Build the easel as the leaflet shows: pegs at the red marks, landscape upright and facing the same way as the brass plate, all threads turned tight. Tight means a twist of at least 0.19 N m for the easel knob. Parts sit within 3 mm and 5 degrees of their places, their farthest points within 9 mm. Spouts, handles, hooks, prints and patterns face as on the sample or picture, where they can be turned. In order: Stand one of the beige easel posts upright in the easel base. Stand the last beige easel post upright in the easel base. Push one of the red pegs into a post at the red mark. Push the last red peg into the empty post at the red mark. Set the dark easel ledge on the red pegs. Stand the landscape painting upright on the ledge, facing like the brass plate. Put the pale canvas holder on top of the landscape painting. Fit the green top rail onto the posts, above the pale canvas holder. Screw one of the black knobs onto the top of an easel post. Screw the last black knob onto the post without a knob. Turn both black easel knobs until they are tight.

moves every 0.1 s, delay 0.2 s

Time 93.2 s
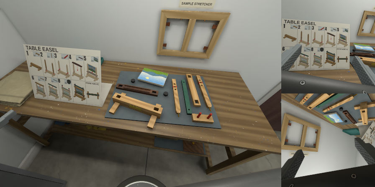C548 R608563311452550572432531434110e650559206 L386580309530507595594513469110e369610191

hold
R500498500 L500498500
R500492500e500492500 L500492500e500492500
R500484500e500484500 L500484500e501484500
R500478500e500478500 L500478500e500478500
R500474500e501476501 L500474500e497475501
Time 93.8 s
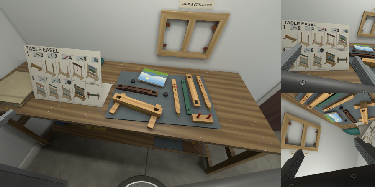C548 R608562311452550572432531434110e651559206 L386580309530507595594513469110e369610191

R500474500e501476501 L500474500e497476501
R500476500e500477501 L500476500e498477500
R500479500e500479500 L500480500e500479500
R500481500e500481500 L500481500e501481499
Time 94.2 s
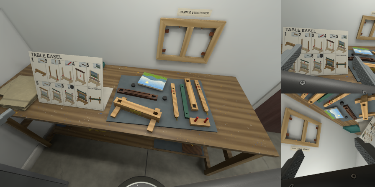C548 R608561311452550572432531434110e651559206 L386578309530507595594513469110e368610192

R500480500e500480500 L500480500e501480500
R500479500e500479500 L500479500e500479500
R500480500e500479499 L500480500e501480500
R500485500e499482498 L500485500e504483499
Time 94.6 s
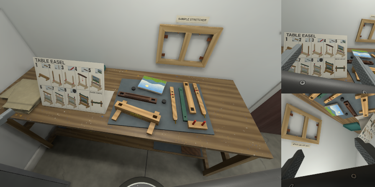C548 R608561311452550572432531434110e651558206 L386578309530507595594513469110e368609192

R500492500e499488498 L500491500e505490499
Le503497499
L500500500
hold
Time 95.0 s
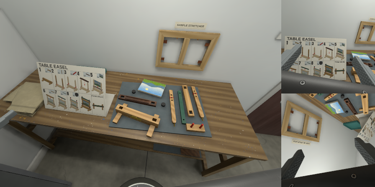C548 R608563311452550572432531434110e650559205 L386581309530507595594513469110e369610191

hold
hold
B500500505
B500500516
B500500532
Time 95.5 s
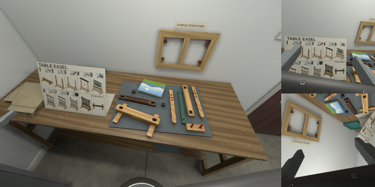C548 R608563311452550572432531434110e650559205 L386580309530507595594513469110e369610191

R498499501 L499500499 B500500546
L498500499 B500500557
B500500565
B500500571
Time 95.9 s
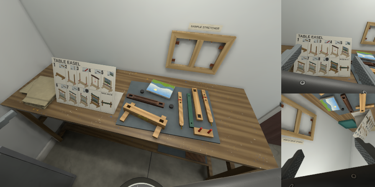C548 R608563311452550572432531434110e650559202 L385580308530507595594513469110e369610194

R500500501 L500500499 B500500573
B500500571
B500500567
B500500561
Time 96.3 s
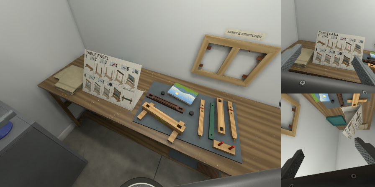C548 R608563311452550572432531434110e650559202 L385580308530507595594513469110e369610194

R500500499 B500500549
B500500537
L501499501 B500500523
R501499499
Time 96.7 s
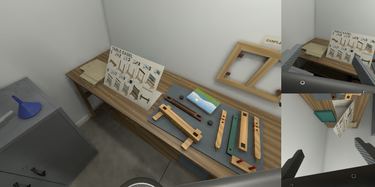C548 R608563311452550572432531434110e651559204 L385581308530507595594513469110e369610193

R502499499 L501500501
R501500499 L501500501
hold
hold
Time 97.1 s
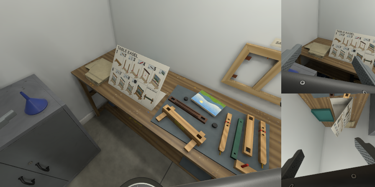C548 R608563311452550572432531434110e650559205 L386580309530507595594513469110e369610191

R502501501500501500460
R511508502499504501460
R522517505497508502460
R532527507496513503460
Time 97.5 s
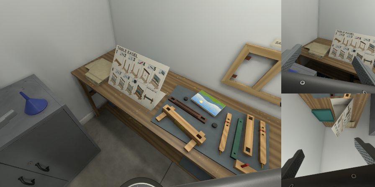C548 R609564311453550573431531434101e650559205 L386580309530507595594513469110e369610191

R538535508495517504461
R540539507495518505500
R540542506495518504500e495515494
R537544505495519504500
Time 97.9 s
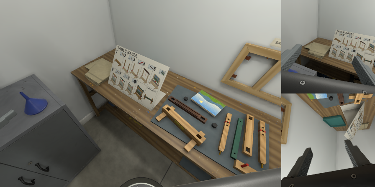C548 R623576314465552578418523448063e648561202 L386580309530507595594513469110e369610191

R535546505495519504500
R532546504496519504500
R531548503496519504500e494523497
R529548501497519504500
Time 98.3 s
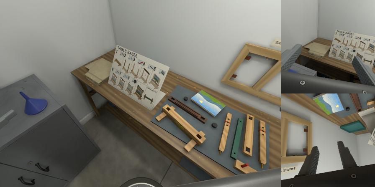C548 R640597317485556581405513473041e646569199 L386580309530507595594513469110e369610191

R527549501497519504500
R526550501497519504500
R525549502497519503500e493529505
R525549502498519503500e491533507
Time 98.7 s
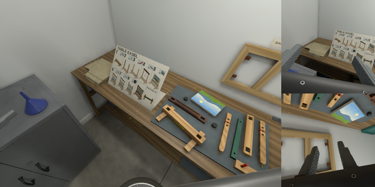C548 R652619317504560580400506500041e643579200 L386581309530507595594513469110e369610191

R525549502498519503500e491532509
R525549501498519503500e489532510
R525548502499519502500e487535512
R524547502499519502500e485536514
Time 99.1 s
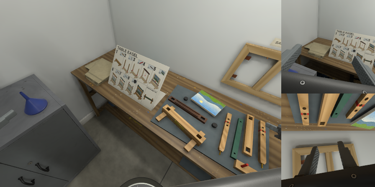C548 R663640318523563575404502527041e639593203 L386580309530507595594513469110e369610191

R522545501499518502500e484535515
R517537502500515501500
R512527501500511500500
R507513500500506500500
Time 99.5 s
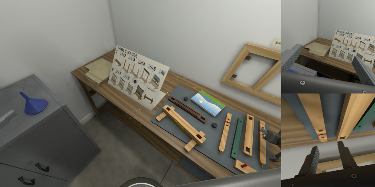C548 R672659319539564566414500551041e633607209 L386580309530507595594513469110e369610191

hold
R501500500500501500500
hold
hold
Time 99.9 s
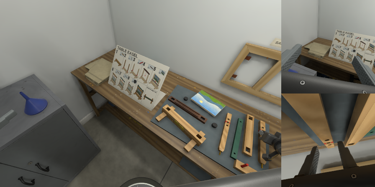C548 R674662319542564564417500555041e632610211 L386580309530507595594513469110e369610191

hold
hold
R500499500
hold
R500499500
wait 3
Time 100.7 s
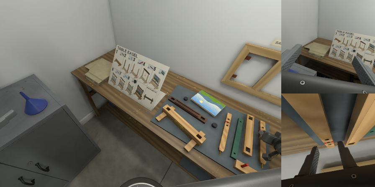C548 R674662319542564564417500556041e632610211 L386580309530507595594513469110e369610191

R502507503
R504514505
R504517507
R503515506
R502509503
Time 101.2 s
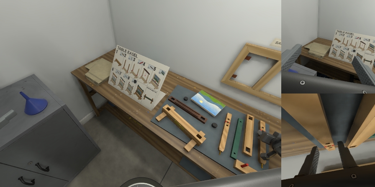C548 R675666320542564564417500555041e632611213 L386580309530507595594513469110e369610191

hold
R500500500
R500500500500500500460
R500500500
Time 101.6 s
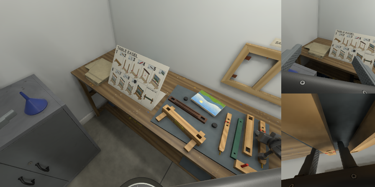C548 R676669322542564564417500555041e631613215 L386580309530507595594513469110e369610191

hold
hold
hold
hold
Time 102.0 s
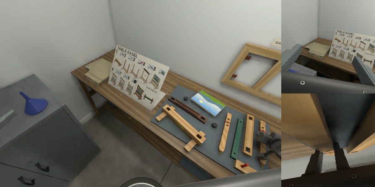C548 R675669321542564564417500555023e631613215 L386580309530507595594513469110e369610191

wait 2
R499488500e502497497
R496476498499499502500e506490495
R485468494497498508500
R473466491496498513500
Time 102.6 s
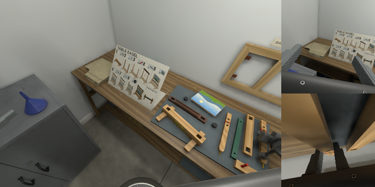C548 R675664321541565564417499555023e632611214 L386580309530507595594513469110e369610191

R463467490493499517500
R458471492491499518500
R455477495490499518500e528465520
R453482497489499518500e526468527
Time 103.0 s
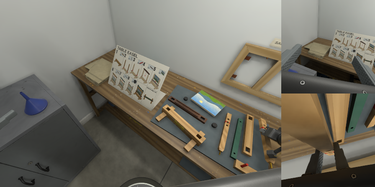C548 R663652318527576559417487554023e639601213 L386581309530507595594513469110e369610191

R452485498488500517500e526464534
R452487499487501516500e527453539
R454489500486501515500e524447544
R454490501485500515500e519448548
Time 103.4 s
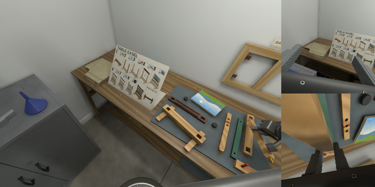C548 R643644317507588547422476557023e650586223 L386580309530507595594513469110e369610191

R456490502485501515500e512455549
R457490501484501514500e507462548
R458490500484501513500e502468548
R458490500484501513500
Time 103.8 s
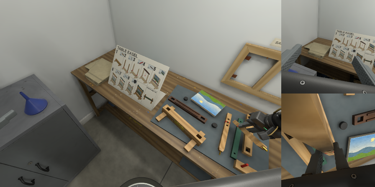C548 R625640317489595528428473564023e658566241 L386580309530507595594513469110e369610191

R459490500483502512500
R461490500483502511500
R463491499483501511500
R464492498482501510500
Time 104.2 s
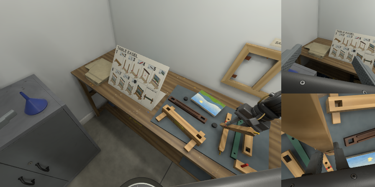C548 R605636317470596503435478572023e657554265 L386580309530507595594513469110e369610191

R465493496482501509500
R466495496483501509500
R467497496483500509500
R470498496483500508500
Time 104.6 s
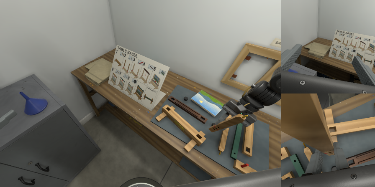C548 R590633316457588479438489578023e651550281 L386580309530507595594513469110e369610191

R476500497486500506500e485498528
R483501498490500504500e489499520
R491500498495501502500e495499509
hold
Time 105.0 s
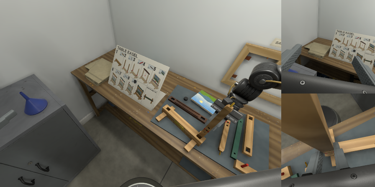C548 R580633314450578462439500579023e645549294 L386580309530507595594513469110e369610191

hold
hold
hold
hold
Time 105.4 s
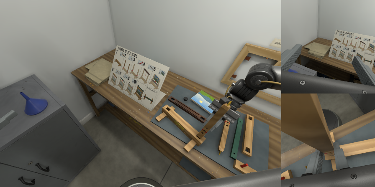C548 R579633314449577461439500580023e645549294 L386581309530507595594513469110e369610191

R500500500
R500500500
hold
hold
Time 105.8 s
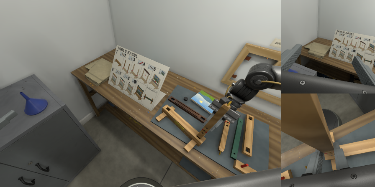C548 R579633314449577461439500580023e645549294 L386581309530507595594513469110e369610191

R499504500500500501500
R499506500
R500505501
R500502501
R500502500
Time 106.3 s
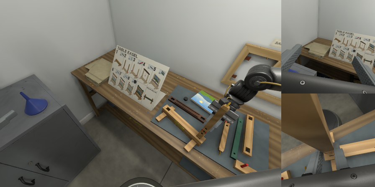C548 R579635314449576461439500579023e645550295 L386581309530507595594513469110e369610191

R500504499
R500506499
R500508500
R499513500
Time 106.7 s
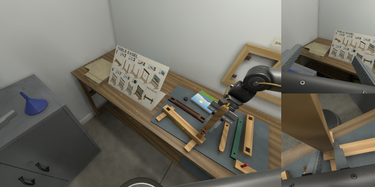C548 R579636314449576461439500579023e644551295 L386581309530507595594513469110e369610191

R499519499
R499523499
R498527498
R498528498
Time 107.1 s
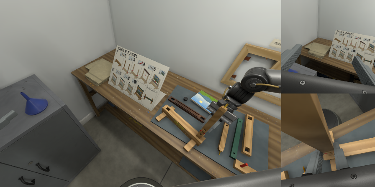C548 R579639315449576461439500579023e644552297 L386581309530507595594513469110e370611192

R498527498
R498521498
R499514498
R500505499e502506498
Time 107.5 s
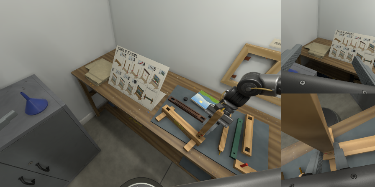C548 R579646315449576461439500580023e643555299 L386581309530507595594513469110e370611192

R501500500
R501498500
hold
hold
